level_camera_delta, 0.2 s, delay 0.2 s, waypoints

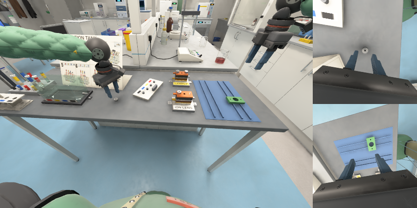R 432 189 459, 0 100 0, -7 0 -100, 60. L -226 339 437, 0 100 0, -52 0 -85, 40. Base. Camera 390, 0 69 72, 100 0 0

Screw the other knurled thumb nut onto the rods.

R500500501500501500500 L502534499500500500500 B500500500
